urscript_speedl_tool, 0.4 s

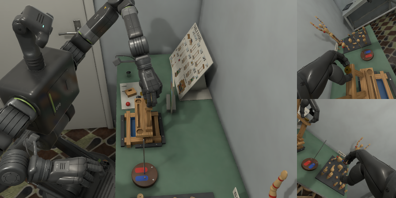R -179 711 373, 42 91 6, 90 -42 14, 46, tips 15 16 124, 24 77 125, 6 77 125, -10 40 66, -21 39 59. L -5 728 722, 1 100 0, -43 0 90, 30, tips 15 -24 124, 24 -70 125, 7 -70 126, -10 -40 66, -21 -39 59. Base. Camera 1021, 0 71 71, 100 0 0

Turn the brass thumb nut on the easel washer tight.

speedl(in_tool([-0.001, -0.002, -0.001, 0.00, 0.00, 0.00]), a=5) # right
rq_move(134) # right
set_thumb([0.000, 0.000, 0.000]) # right
set_index([0.000, 0.000, 0.000]) # right
set_middle([0.000, 0.000, 0.000]) # right
set_ring([0.000, 0.000, 0.000]) # right
set_little([0.000, 0.000, 0.000]) # right
speedl(in_tool([0.003, -0.002, -0.001, -0.01, -0.01, -1.63]), a=5) # left
rq_move(174) # left
set_thumb([0.000, 0.000, 0.000]) # left
set_index([0.000, 0.000, 0.000]) # left
set_middle([0.000, 0.000, 0.000]) # left
set_ring([0.000, 0.000, 0.000]) # left
set_little([0.000, 0.000, 0.000]) # left
set_base([0.000, 0.000, 0.000])
